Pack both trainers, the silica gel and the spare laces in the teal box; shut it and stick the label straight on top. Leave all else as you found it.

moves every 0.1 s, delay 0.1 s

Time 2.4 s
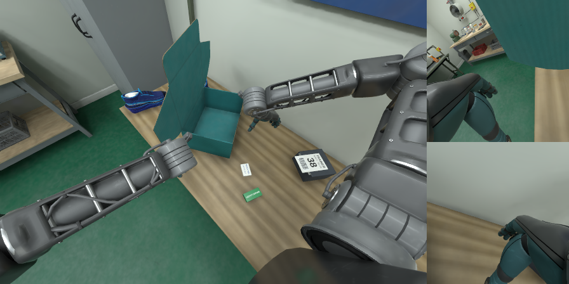C559 R555631350499600502593501537096t515488623i521606624m504606625r487607622e610544316 L454624292502600502599498486096t515512623i521394624m504394625r487393622e420551222 E456558

hold
E510502
E534506
E568512
E601517
E621521
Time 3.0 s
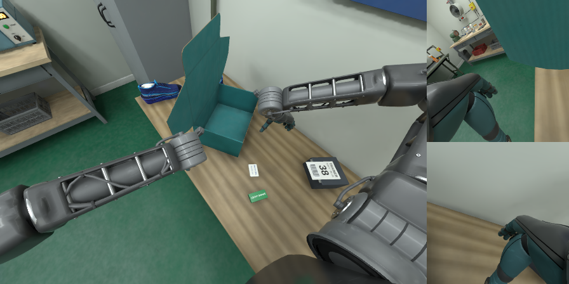C561 R580630336499600502599501516096t515488623i521606624m504606625r487607622e626544290 L469624301503600501593498464096t515512623i521394624m504394625r487393622e420550241 E469561

E625521
E610519
E579513
hold
hold
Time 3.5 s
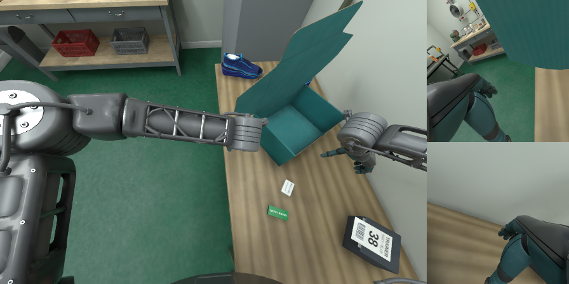C566 R621629283500600502593501464096t515488623i521606624m504606625r487607622e638542221 L507622308503600500563498422096t515512623i521394624m504394625r487393622e435548281 E499566

hold
hold
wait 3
R500499500 L500499500
R500497500e500497500 L500497500e500497500
R500493500e500493500 L500493500e500493500
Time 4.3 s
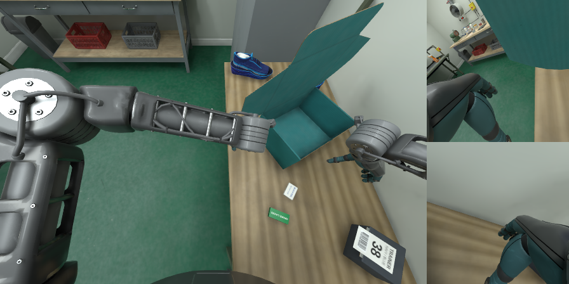C566 R622629281500600502593501462096t515488623i521606624m504606625r487607622e638542218 L509622308503600500561498421096t515512623i521394624m504394625r487393622e436548282 E500566

R500489500e500488500 L500489500e500488500
R500485500e500485500 L500485500e500485500
R500482500e500482500 L500482500e500482500
R500478500e500480499 L500478500e500480500
R500475500e500478499 L500475500e499478500
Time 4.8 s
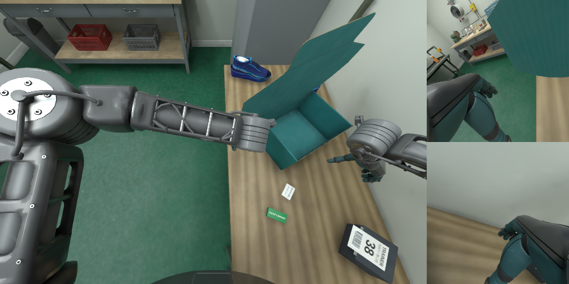C566 R622628280500600502593501462096t515488623i521606624m504606625r487607622e638541218 L509621308503600500561498421096t515512623i521394624m504394625r487393622e436547282 E500566

R500474500e500476499 L500474500e499476500
R500476500e500476500 L500475500e500476500
R500477500e500476500 L500477500e500476500
R500477500e500477500 L500477500e500477500
R500477500e500477500 L500477500e500477500
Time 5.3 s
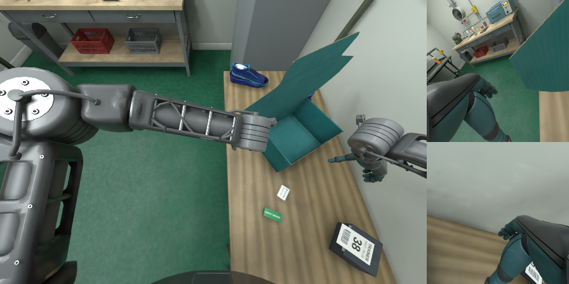C566 R622627280500600502593501462096t515488623i521606624m504606625r487607622e638540217 L509620308503600500561498421096t515512623i521394624m504394625r487393622e436547282 E500566

R500477500e500477500 L500477500e500477500
R500478500e500477500 L500478500e500477500
R500478500e500478500 L500478500e500478500
R500479500e500479500 L500479500e501479500
R500479500e500479500 L500480500e500479500
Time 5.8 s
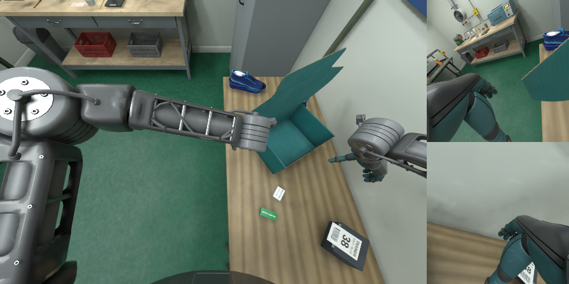C566 R622627280500600502593500462096t515488623i521606624m504606625r487607622e638540217 L509620308503600500561498421096t515512623i521394624m504394625r487393622e436547282 E500566

R500478500e500479500 L500478500e500479500
R500479500e500478500 L500478500e500479500
R500480500e500479500 L500479500e500479500
R500480500e500480500 L500481500e501480500
R500480500e500480500 L500480500e501480500
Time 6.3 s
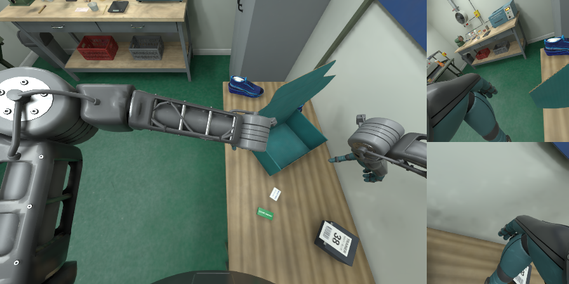C566 R622627280500600502593501462096t515488623i521606624m504606625r487607622e638540217 L509620308503600500561498421096t515512623i521394624m504394625r487393622e436547282 E500566

R500480500e500480500 L500480500e500480500
R500480500e500480500 L500480500e500480500
R500480500e500480500 L500481500e500480500
R500479500e500479500 L500479500e500480500
R500480500e500479500 L500479500e500479500
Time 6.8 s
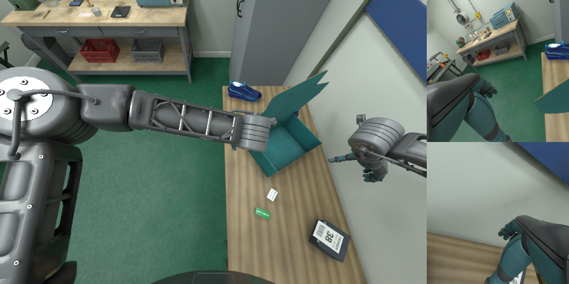C566 R622627281500600502593501462096t515488623i521606624m504606625r487607622e638540217 L509620308503600500561498421096t515512623i521394624m504394625r487393622e436547282 E500566

R500479500e500480500 L500479500e500479500
R500479500e500480500 L500479500e500479500
R500480500e500480500 L500480500e500480500
R500481500e500480500 L500481500e500481500
R500481500e500480500 L500481500e500481500
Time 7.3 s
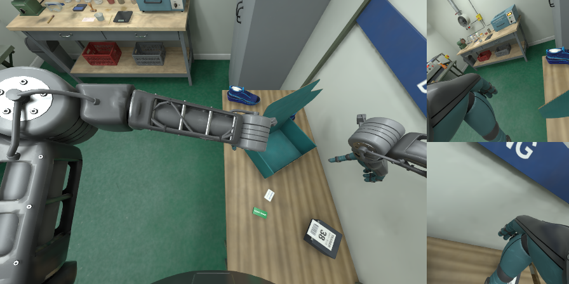C566 R622627281500600502593501462096t515488623i521606624m504606625r487607622e638540217 L509620308503600500561498421096t515512623i521394624m504394625r487393622e436547282 E500566

R500481500e500480500 L500481500e500480500
R500481500e500480500 L500480500e500480500
R500481500e500481500 L500481500e500481500
R500480500e500481500 L500481500e500481500
R500480500e500481500 L500481500e500481500
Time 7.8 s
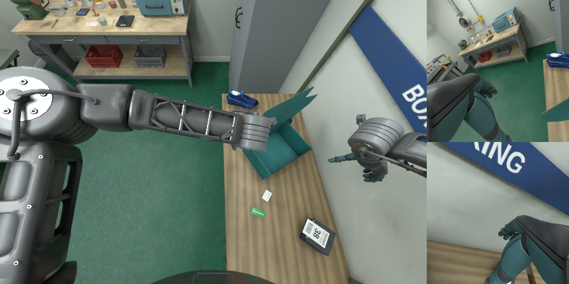C566 R622627281500600502593500462096t515488623i521606624m504606625r487607622e638540217 L509620308503600500561498421096t515512623i521394624m504394625r487393622e436547282 E500566

R500481500e500481500 L500480500e500481500
R500483500e500482501 L500483500e501482500
R500486500e501483502 L500486500e501483501
R500490500e501487502 L500490500e501487501
R500494500e500492501 L500494500e501492500
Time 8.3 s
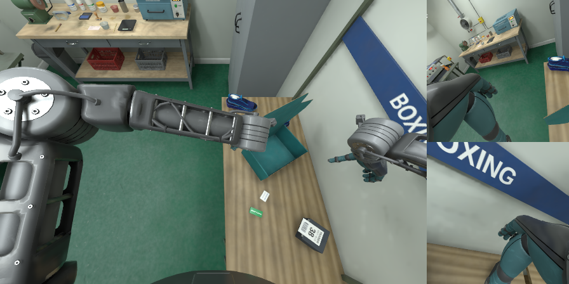C566 R622629280500600502593501462096t515488623i521606624m504606625r487607622e638542218 L509622308503600500561498421096t515512623i521394624m504394625r487393622e436548282 E500566

L500498500
hold
hold
hold
R501511494501503503500 L501495501500499499500
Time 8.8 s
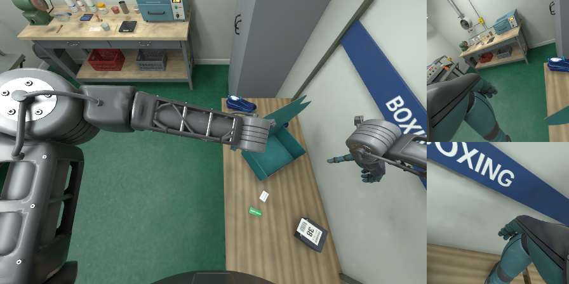C566 R622629280500600502593501462096t515488623i521606624m504606625r487607622e638542218 L509622308503600500561498421096t515512623i521394624m504394625r487393622e436548282 E500566

R501524487502507507500 L503489501500499498500
R499537481502511511500 L505483501499498497500
R496544478502513513500 L506478502499498496500
R491548478501514513500 L505475502499498495500
R486549480499515512500 L504472501498499495500
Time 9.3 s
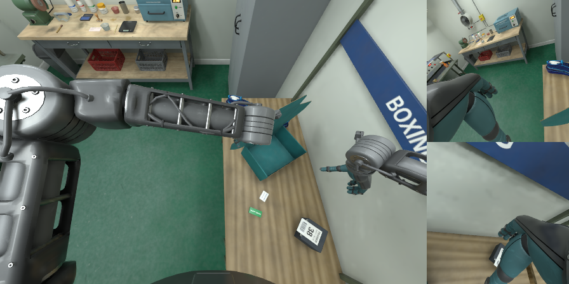C566 R620648271482598507582518445096t515488623i521606624m504606625r487607622e641550212 L511613309509600499563493423096t515512623i521394624m504394625r487393622e435546281 E500566

R479549482498515511500 L503471500497500494500
R474548484497515510500 L502470500497501494500e489489496
R470546487496515509500 L500471498497502495500e489487495
R466543490495515508500 L500472496496503495500
R463541492494515506500 L500475495495504495500
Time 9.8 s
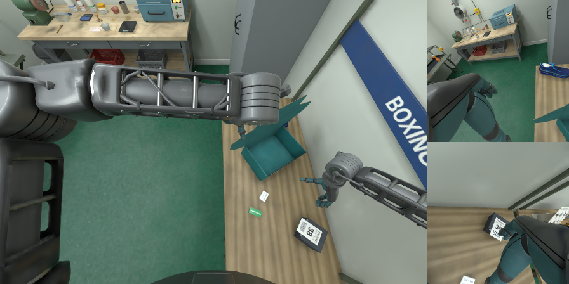C566 R605673264467594508559527424096t515488623i521606624m504606625r487607622e642580209 L513597308519598493560483422096t515512623i521394624m504394625r487393622e429541279 E500566

R462539494494515504500 L501479495496503496500
R467531496495512502500 L501484496497502497500
R475522497496509501500 L501488497498502498500
R487511499498505501500 L500494499
R496504500
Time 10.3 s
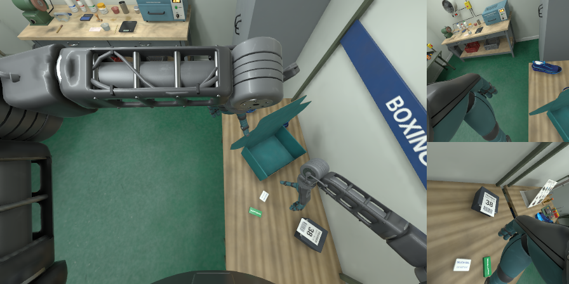C566 R590687261464593507542522412096t515488623i521606624m504606625r487607622e635605207 L513590306523596487556476421096t515512623i521394624m504394625r487393622e426539279 E500566

hold
L500500500
hold
B502500497
B504500491
B508500483
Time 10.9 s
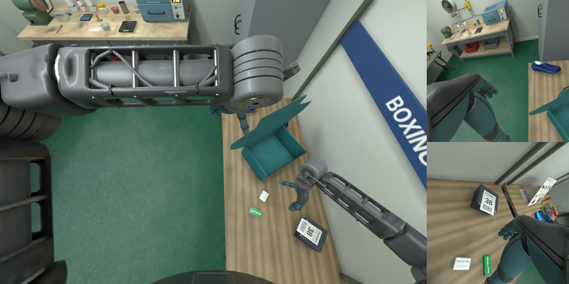C566 R590687261464593507542523412096t515488623i521606624m504606625r487607622e635604207 L513590306523596487556476421096t515512623i521394624m504394625r487393622e427539279 E500566

B511500476
R500500500 B515500470
B518501463
B522502457
B525502451
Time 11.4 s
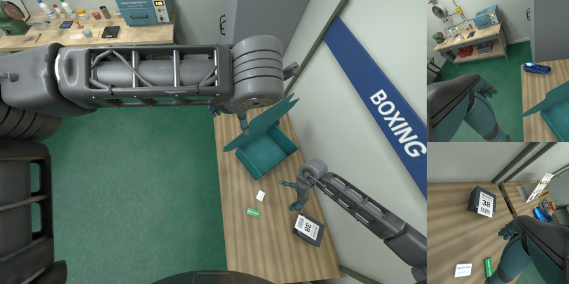C566 R590687261464593507542523412096t515488623i521606624m504606625r487607622e635604206 L513590306523596487556476421096t515512623i521394624m504394625r487393622e428539281 E500566

B529503445
B532506440
B536508435
B539510431
B542513426
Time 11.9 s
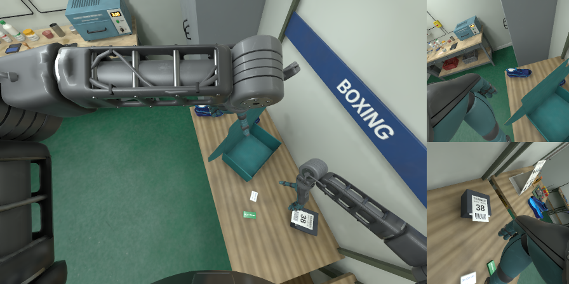C566 R590687261464593507542523412096t515488623i521606624m504606625r487607622e634604206 L513590306523596487556476421096t515512623i521394624m504394625r487393622e428539283 E500566

B544516423
B546520420
B547524417
B547527415
B546531414
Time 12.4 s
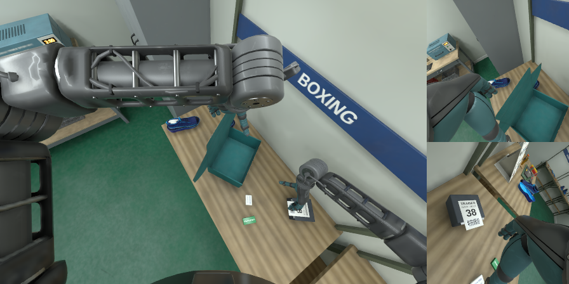C566 R590687261464593507542523412096t515488623i521606624m504606625r487607622e634604205 L513590306523596487556476421096t515512623i521394624m504394625r487393622e428539283 E500566

B545535413
B544537412
B541540412
B537542414
B533543415
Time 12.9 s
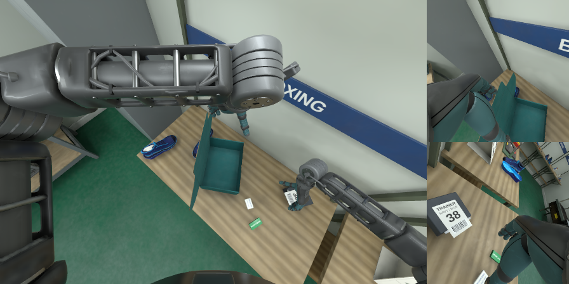C566 R590687262464593507542523412096t515488623i521606624m504606625r487607622e633604205 L513590306523596487556476421096t515512623i521394624m504394625r487393622e427539283 E500566

B529543417
B525543419
B522542422
B518540426
B514538430
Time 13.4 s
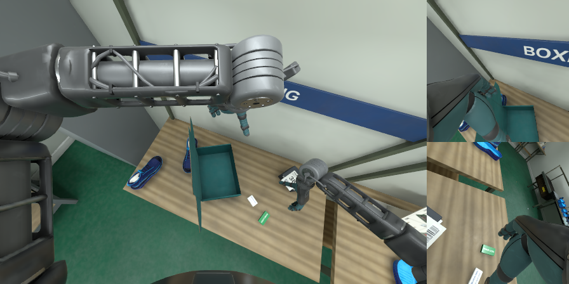C566 R590687261464593507542523412096t515488623i521606624m504606625r487607622e633604204 L513590306523596487556476421096t515512623i521394624m504394625r487393622e427539281 E500566

B511535434
B509532439
B506529445
B504525450
B502522456
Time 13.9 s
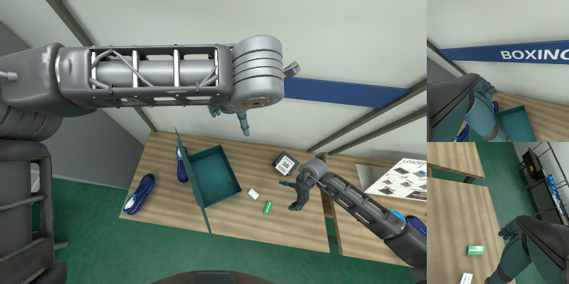C566 R590687261464593507542523412096t515488623i521606624m504606625r487607622e634604205 L513590306523596487556476421096t515512623i521394624m504394625r487393622e427539280 E500566

B501518462
B501515469
B501512475
B500508482
B500505489
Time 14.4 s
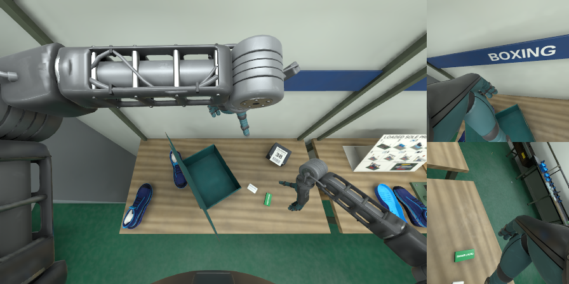C566 R590687261464593507542523412096t515488623i521606624m504606625r487607622e635604207 L513590306523596487556476421096t515512623i521394624m504394625r487393622e427539279 E500566

hold
hold
hold
hold
hold
